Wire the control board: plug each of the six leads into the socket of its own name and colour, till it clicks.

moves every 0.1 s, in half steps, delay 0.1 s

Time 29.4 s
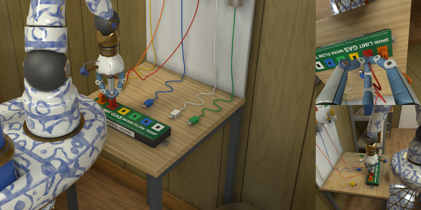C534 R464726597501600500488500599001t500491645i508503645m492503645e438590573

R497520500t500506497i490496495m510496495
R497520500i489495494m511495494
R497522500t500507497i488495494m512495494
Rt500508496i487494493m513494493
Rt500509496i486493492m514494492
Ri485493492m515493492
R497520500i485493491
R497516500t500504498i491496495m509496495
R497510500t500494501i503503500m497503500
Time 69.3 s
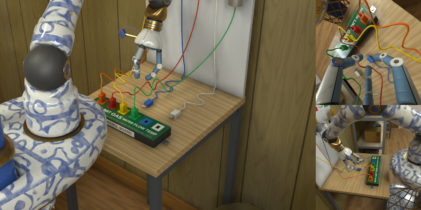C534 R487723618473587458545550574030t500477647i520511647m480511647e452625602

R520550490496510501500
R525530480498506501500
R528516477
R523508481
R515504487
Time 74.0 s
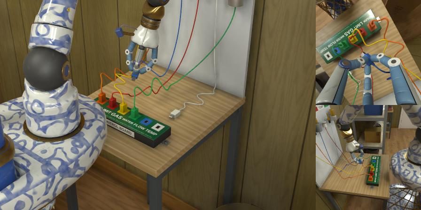C534 R484710610472595488514516598012t500491645i515506645m485506644e450599582

R509492454529478506500
R509494451529476506500
R509494451529476506500
R509494451529476506500
R510496453529478506500
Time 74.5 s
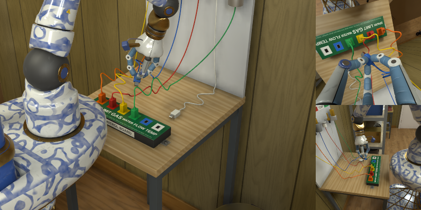C534 R486708596466594510491486599012t500491645i515506645m485506644e457590565

R512498452529476506500
R512500452529476506500
R515504449529476506500
R519510447531476505500e545514480
R520514446531476505500e553520484
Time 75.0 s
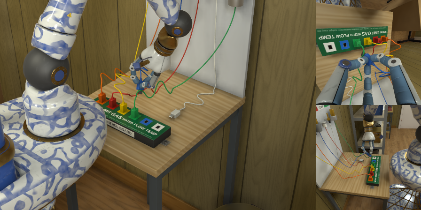C534 R490708583457586527472459587012t500491645i515506645m485506644e467590556

R520518449529476506500e559526482
R519522454529476506500e564534483
R516530464531476505500
R511540477531478505500
R506550491529478506500
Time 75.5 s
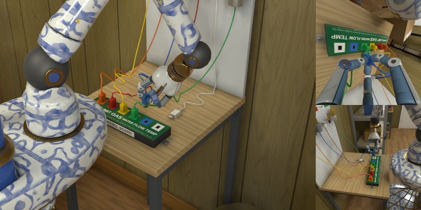C534 R494716573446574540458435564012t500491645i515506645m485506644e485600552

R502550499526480506500
R501546502522482504500
R501532502516488501500
R501520502510492500500
R500510500
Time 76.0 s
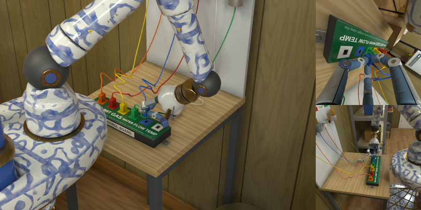C534 R494726574437564544453424544012t500491645i515506645m485506644e497613550

hold
hold
hold
hold
hold
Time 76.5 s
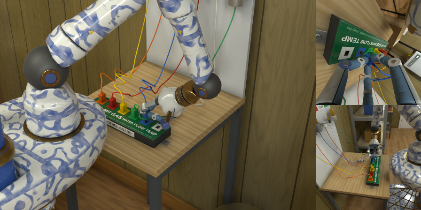C534 R494726573437564544453424544012t500491645i515506645m485506644e497613550

hold
hold
hold
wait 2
R500492500
R501482502
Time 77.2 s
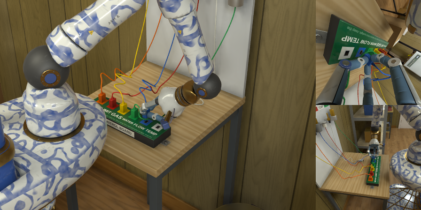C534 R494726573437564544453424544012t500491645i515506645m485506644e497612550

R500470503
R498462504
R500456503
R501456502
R504464492
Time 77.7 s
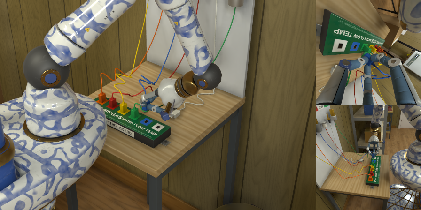C534 R494717574437565544452424544012t500491645i515506645m485506644e491605549

R506476481
R510492473
R511504470
R507520475
R505532484
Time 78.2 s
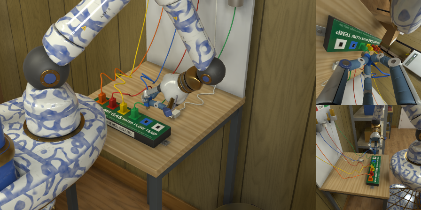C534 R496714568437564544453424544012t500491645i515506645m485506644e492605546

R504542492
R499544498e527530490
R498540504e523524481
R497530507e519518479
R495516514e509508486
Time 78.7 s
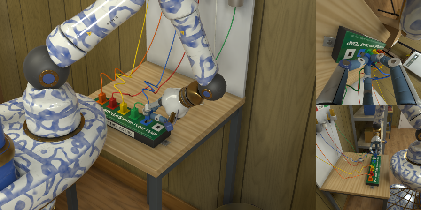C534 R496724567437564544453423544012t500491645i515506645m485506644e499612543

R492506520e503500493
R490500524
R489498523
R493498517
R495500511
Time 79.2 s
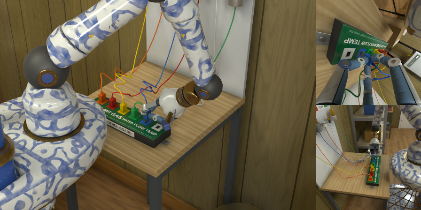C534 R494726572437564544453424544012t500491645i515506645m485506644e499612543

hold
R498500501
hold
hold
hold
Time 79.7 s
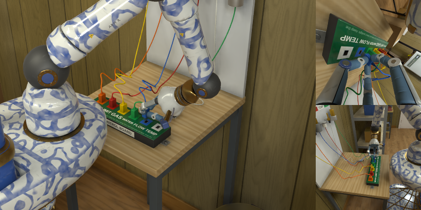C534 R493726574437564544453424544012t500491645i515506645m485506644e499612543

hold
hold
hold
hold
hold
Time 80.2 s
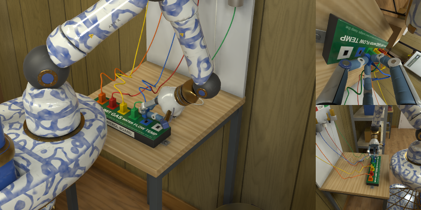C534 R493726574437564544453424544012t500491645i515506645m485506644e499612543

hold
R500502500498502504500
R502506499493502507500
R503510500
R503508500
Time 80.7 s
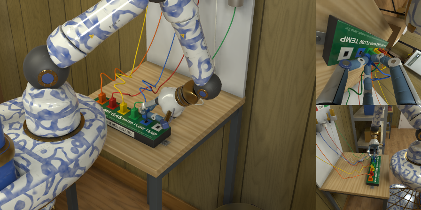C534 R494727574435563542456424547012t500491645i515506645m485506644e500614544

R502504503
R504504505
R500504500505500496500
R496506495509500491500
R495506496505500486500e493486480
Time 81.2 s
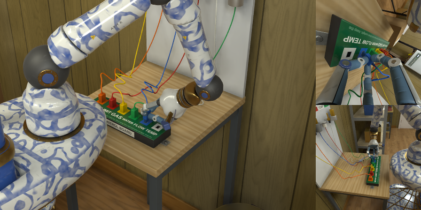C534 R494728574436564544454423545012t500492645i515507645m485507644e500614543

R496506498497500482500e485476479
R496506498492500481500
R497508500491500484500t500492504
R500506500493500490500t500488505
Rt500493503
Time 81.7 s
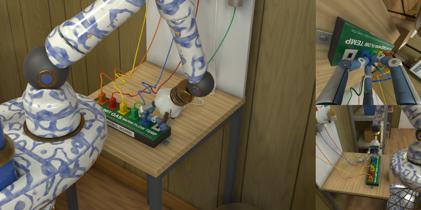C534 R494729573446573542444432547014t500489647i515508645m485508644e496609541

Rt500501499m518494490
Rt500504498
Rt500497498i502502502m499501502
R500504500496500495500t500492499i505504502m496504503
R498502501494500492500t500492500i506504502m496504503
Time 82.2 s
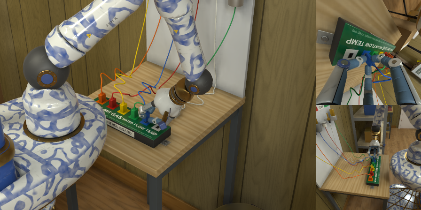C534 R494730573446574541444433548019t500484647i516509646m483509646e496608542

R497498502489500485500i505503501m496503501
R498496501484502482500i501501500m499501500
R497494500482506481500i499499500m500499500
R496492501482510481500
R496488501481516484500m501499500
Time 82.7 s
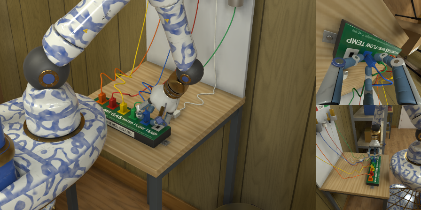C534 R494729573457584533437446555030t500478647i520512647m480512647e489602545

R494484502482520486500
R494480502481526487500
R494480502482528488500
R495480504483526490500
R495482504484524492500
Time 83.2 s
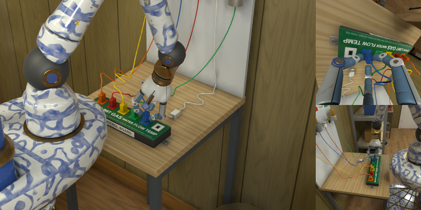C534 R493725573476594524446467577028t500478647i519511647m481511647e474591549

R497488502488518494500
R497492500494512495500
R500496500
hold
hold
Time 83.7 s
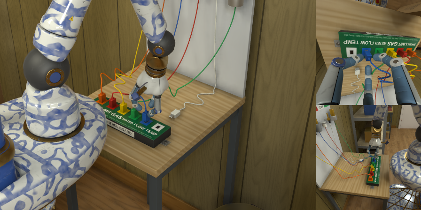C534 R492723574484597520455475585028t500478647i519511647m481511647e468589550

R498500501497504500500t500503500i497498500m504498500
R497500502493510497500t500506500i495497500m506497500
R497500502488516494500i495497500
R497500502484524492500t500506499i494497499m506497499
R494498505483528490500t500505499i494497499m506497499
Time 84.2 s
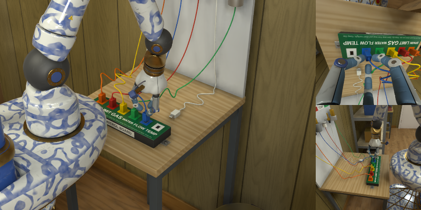C534 R492723574487598516460480590019t500483647i515509647m485508647e466588552

R495500506482530488500t500505500i495497500m505497500
R495502506482528488500t500504500i496498500m504498500
R496504505483524490500t500501500i497498499m503498499
R498508504488518494500t500507497i491494495m510494494
R498512501492512496500t500501499i497499498m504498498
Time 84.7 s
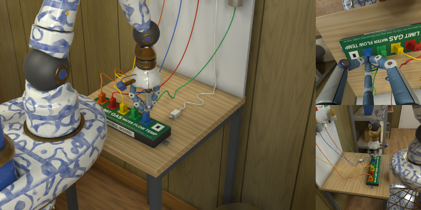C534 R491723575499600501485499599004t500489646i509505646m491504647e456589563

R499516498t500504498i493497496m508497496
R497518500i494499498m506498498
R500522500
R500524500
R500522500i494499498
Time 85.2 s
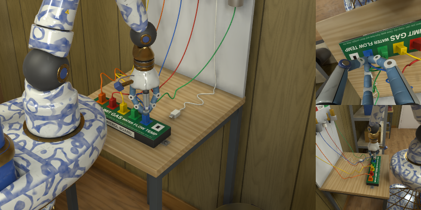C534 R491726575501600499489501599000t500492645i508502645m493502645e457590566

R497520500i493498497m507498497
Rt500504499i492498497m509497497
Rt500505498i491497496m510497496
Rt500506498i490497496
Ri489496495m512496495
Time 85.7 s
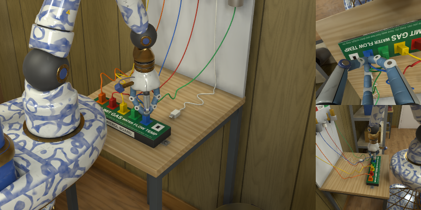C534 R491726575501600499489501599000t500492644i508502644m492502645e457590566

Rt500507497m512495494
R497514500t500502499i494499497m506498497
R497508500t500492501i504505500m496504500
R497494500498502501500t500486502i511509502m489509502
R498480501497506502500t500485503i512510503m488510503
R503462500492512503500t500491501i509506502m490507502e461490508
R507452503486518505500t500497501m496503501
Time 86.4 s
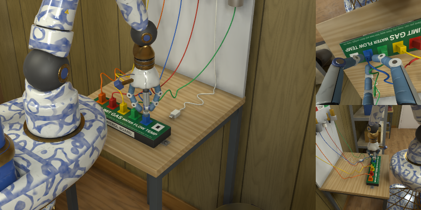C534 R491722575500600496493504600028t500477647i519511647m481511647e452589566

R515458504482522506500m499500500
R526470506479528505500t500501500
R539484509477530506500
R547494513477530506500
R552500521477528506500
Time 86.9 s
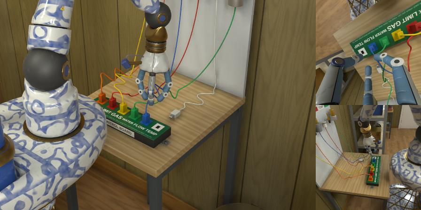C534 R499715576491597478517523596030t500477647i520512647m480511647e450594576

R558500532479528505500i499500500
R561498550482526506500
R562496561482526506500
R558502564482524506500
R552514559485522503500e549584541
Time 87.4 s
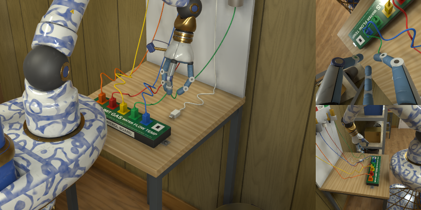C534 R514714589478591464538542583030t500477647i519512647m480511647e462613591

R538534542487520502500e545584534
R522554526490518503500
R508568514490516503500
R497568507491514501500
R490556503494510502500
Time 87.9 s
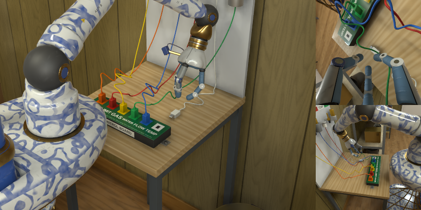C534 R519728596469585458549552570029t500477647i519512647m480511647e472634597

R484540502498506501500
R483524500
R484510499500500500500i501500500
R489506498498500501500i503500501
R494504499i505500502
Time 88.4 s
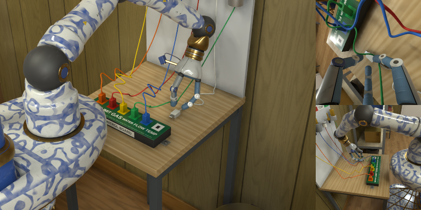C534 R516733596468585458551553568028t500477647i516511645m480511647e472636599

Ri505500502
Ri506500502
Ri506500502
Ri507500502
hold
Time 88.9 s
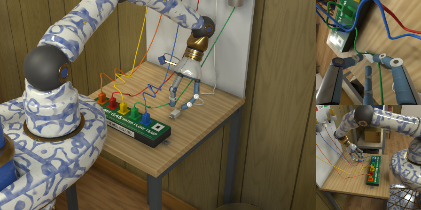C534 R516733596468585458551553568028t500477647i517511646m480511647e472636599

Ri507501503
Ri507501503
hold
Ri507501502
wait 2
R498506497
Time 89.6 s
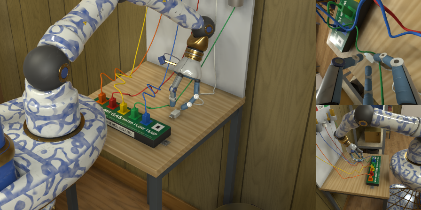C534 R516733596468585458551553568030t500477647i520511647m480511647e472636599

R498512494
R497518492
R495522494i504501501
R498520497
R499514498i502501501
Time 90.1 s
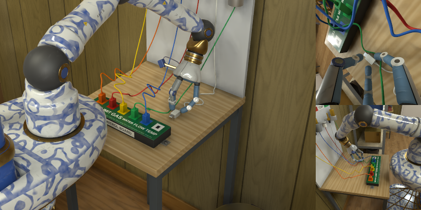C534 R515736595468585458551553567031t500477647i523511647m480511647e472638599

R499508498i498500500
R500504500i496499499
R500502500i496499499
hold
Ri498500499
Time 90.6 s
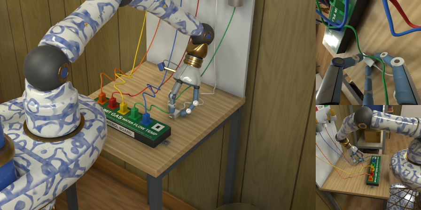C534 R515739595467584457551554567031t500477647i522512647m480511647e473639599

hold
R500496500
R500488500
R503478500
R503464500e489480498
R504452499e488474497
